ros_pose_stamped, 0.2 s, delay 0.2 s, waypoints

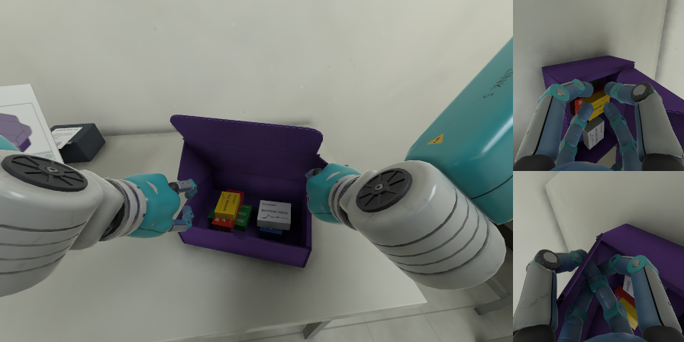R 401 -124 120, 77 1 -64, -38 82 -44, 0, tips 0 -25 123, 10 0 117, 0 -15 113, 1 0 120. L 382 117 115, 66 -14 -74, 65 59 48, 23, tips 0 19 123, 17 0 123, 0 -17 123, -17 0 123. Base. Head -3 42. Camera 159 -4 381, 74 -4 -67, -5 -100 0
right_pose: {position: {x: 0.4014, y: -0.1238, z: 0.1197}, orientation: {x: -0.277, y: 0.862, z: -0.125, w: 0.407}}
right_gripper: {position: 0.0000}
right_thumb: {thumb_x: 0.0000, thumb_y: -0.0248, thumb_z: 0.1228}
right_index: {index_x: 0.0099, index_y: 0.0000, index_z: 0.1167}
right_middle: {middle_x: 0.0000, middle_y: -0.0150, middle_z: 0.1135}
right_ring: {ring_x: 0.0014, ring_y: 0.0000, ring_z: 0.1201}
left_pose: {position: {x: 0.3824, y: 0.1169, z: 0.1154}, orientation: {x: 0.443, y: 0.821, z: 0.103, w: 0.347}}
left_gripper: {position: 0.0226}
left_thumb: {thumb_x: 0.0000, thumb_y: 0.0186, thumb_z: 0.1234}
left_index: {index_x: 0.0173, index_y: 0.0000, index_z: 0.1234}
left_middle: {middle_x: 0.0000, middle_y: -0.0175, middle_z: 0.1229}
left_ring: {ring_x: -0.0173, ring_y: 0.0000, ring_z: 0.1230}
base: {forward: 0.0000, left: 0.0000, turn_left: 0.000}
head: {pan: -0.052, tilt: 0.732}

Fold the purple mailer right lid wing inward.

right_pose: {position: {x: 0.4013, y: -0.1234, z: 0.1172}, orientation: {x: -0.274, y: 0.864, z: -0.118, w: 0.406}}
right_thumb: {thumb_x: 0.0000, thumb_y: -0.0078, thumb_z: 0.1158}
right_index: {index_x: 0.0050, index_y: 0.0000, index_z: 0.1131}
right_middle: {middle_x: 0.0000, middle_y: -0.0194, middle_z: 0.1093}
right_ring: {ring_x: 0.0170, ring_y: 0.0000, ring_z: 0.1075}
left_pose: {position: {x: 0.3952, y: 0.1210, z: 0.1269}, orientation: {x: 0.490, y: 0.811, z: 0.091, w: 0.306}}
left_gripper: {position: 0.0397}
left_thumb: {thumb_x: 0.0000, thumb_y: 0.0271, thumb_z: 0.1234}
left_index: {index_x: 0.0269, index_y: 0.0000, index_z: 0.1235}
left_middle: {middle_x: 0.0000, middle_y: -0.0270, middle_z: 0.1230}
left_ring: {ring_x: -0.0268, ring_y: 0.0000, ring_z: 0.1231}
base: {forward: -0.0003, left: 0.0001, turn_left: -0.001}
head: {pan: -0.054, tilt: 0.732}
